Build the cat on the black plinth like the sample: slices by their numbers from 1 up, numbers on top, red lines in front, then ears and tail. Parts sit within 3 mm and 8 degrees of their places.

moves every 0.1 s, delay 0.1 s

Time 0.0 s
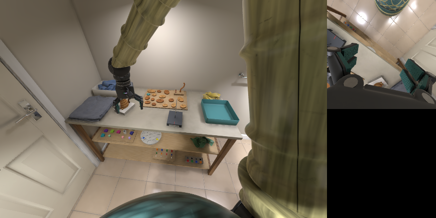C539 R454596369500600500404500471112e530464311 E484539

hold
B500500497
B500500489
B500500478
B500500466
R502499500 B500500456
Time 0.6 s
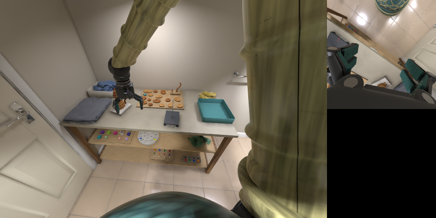C539 R454596369500600500404500471112e528464311 E484539

B500500447
R501500500 B500500439
B500500432
R501500500 B500500427
B500500424
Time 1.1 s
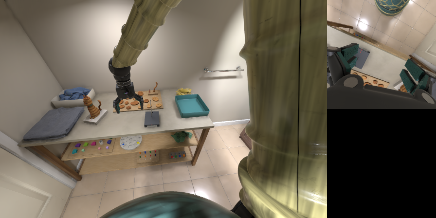C539 R455596370500600500404500471112e527464312 E484539

B500500422
B500500421
B500500423
B500500426
B500500432
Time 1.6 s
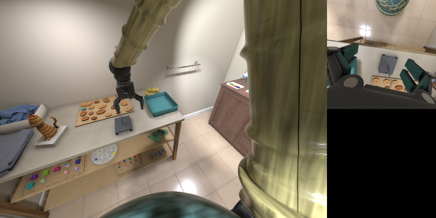C539 R455596370500600500404500471112e527464312 E484539

B500500438
B500500446
B500500455
B500500465
R498500499 B500500476
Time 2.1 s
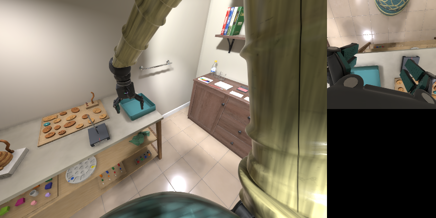C539 R455596370500600500404500471112e529464312 E484539

B500500487
R498500500 B502500496
B510500500
B520500501
B530500501
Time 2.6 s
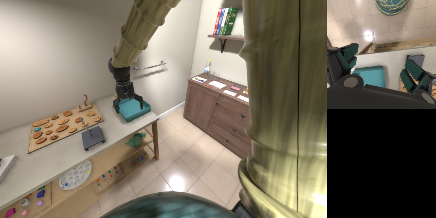C539 R454595370500600500404500471112e530464311 E484539

B539500501
R499500500 B548500500
B555500500
B560500500
B564500500
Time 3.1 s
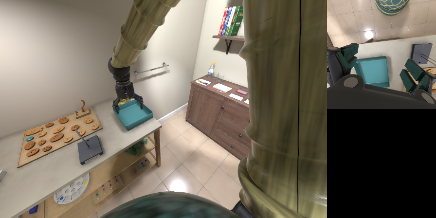C539 R454596369500600500404500471112e530464308 E484539

B566500500
B567500500
B565500500
B561500501
B556500501
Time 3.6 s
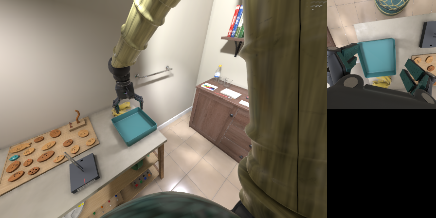C539 R454596369500600500404500471112e531464307 E484539

B549500500
B541500500
B532500500
B521500500
B510500500
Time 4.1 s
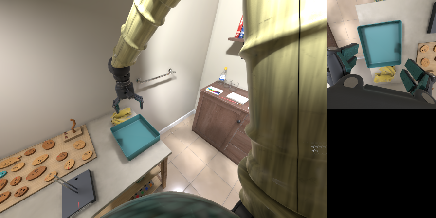C539 R454596369500600499404500471112e530464309 E484539

B503500504
B500500514
B499500526
B499500538
R498500500 B499500549
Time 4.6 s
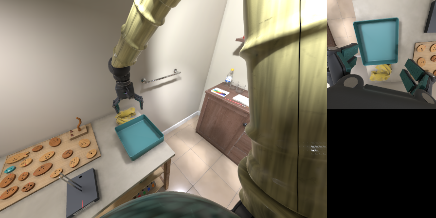C539 R454596369500600500404500471112e531464311 E484539

B499500559
R498500499 B500500566
B500500572
B500500575
B500500576
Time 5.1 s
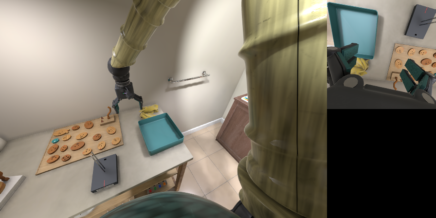C539 R454596369500600500404500471112e532464310 E484539

B500500575
B500500572
B500500567
B500500560
B500500551
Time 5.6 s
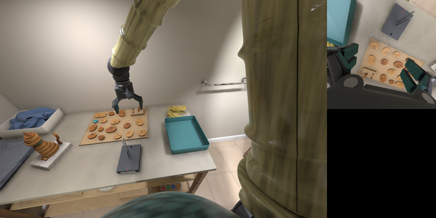C539 R454596369500600500404500471112e531464310 E484539

B500500540
R502500500 B500500528
B500500516
R502499500
hold
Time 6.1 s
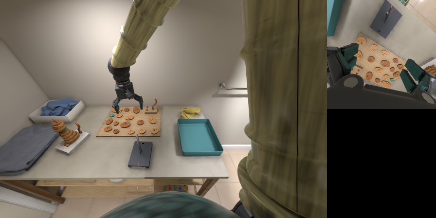C539 R454596369500600500404500471112e529464311 E484539

hold
hold
hold
E507502
E528510
E555520
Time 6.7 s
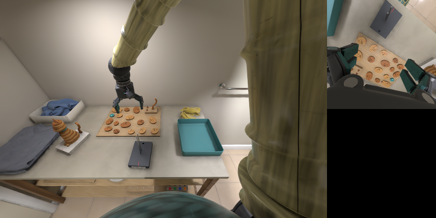C539 R455596370500600500404500472112e530464311 E484539

E573526
E570525
E547517
hold
R499500500
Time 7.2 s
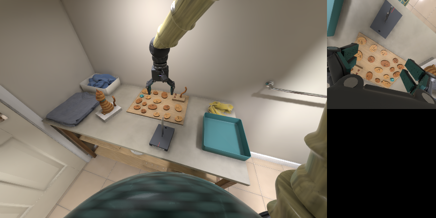C545 R500594379500600500400500503112e553462300 E502546

hold
hold
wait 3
R498500500500500501500
R493501501500501502500
R487502502500501504500
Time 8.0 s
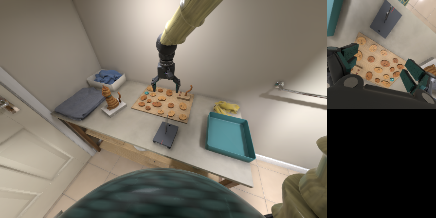C546 R504594379500600500400500506112e555462299 E504546

R481504502501502507500e502503506
R475504503501503510500e502504507
R469504504501504511500e504507510
R464504506501506513500e506509513
R460503507501507516500e507509515
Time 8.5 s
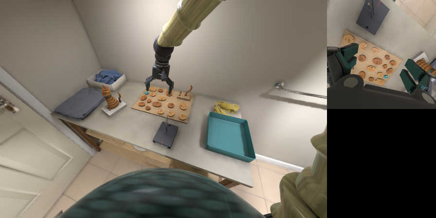C546 R492595380486599501402486510112e556464303 E504546

R456501508500508518500e508511517
R453498510500510519500e509513519
R451496513501512520500e510515520
R451493516500514521500e511516521
R452490518499516521500e512518523
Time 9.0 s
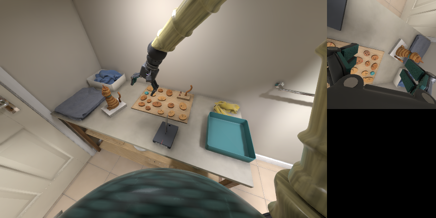C546 R468595385456590506414456527112e558470311 E504546

R455488520499518521500e514520524
R459487524498520522500e515522525
R465487527497522521500e514524526
R471488529495524519500e515525526
R478490530494526518500e516528526
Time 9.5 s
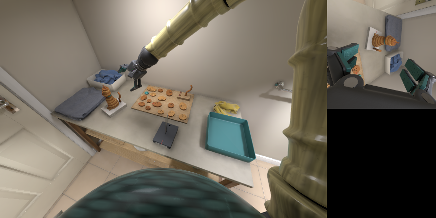C546 R444589397431569523450432554112e562480324 E504546

R486493531492527517500e517529526
R493498530490528515500e516531526
R499504529487529513500e516533526
R505509526485529510500e516534524
R509511521485528508500e515533522
